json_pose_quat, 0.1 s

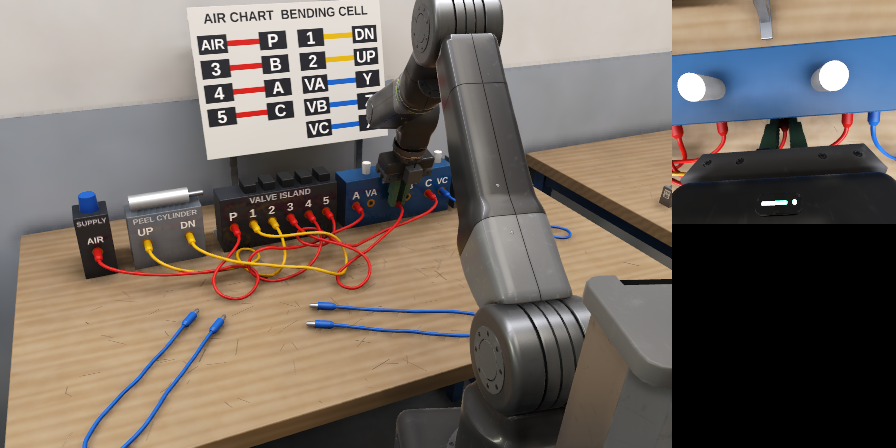R 740 45 63, 25 9 -97, 34 -94 0, 12. Base. Camera -433 259 642, 88 -6 -48, -6 -100 2
{"arm": {"position": [0.740, 0.045, 0.063], "rotation": [0.022, -0.976, -0.172, -0.130], "gripper": 0.012}, "base": [0.000, 0.000, 0.000]}

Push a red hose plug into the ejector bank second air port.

{"arm": {"position": [0.737, 0.045, 0.064], "rotation": [0.022, -0.976, -0.173, -0.129], "gripper": 0.028}}
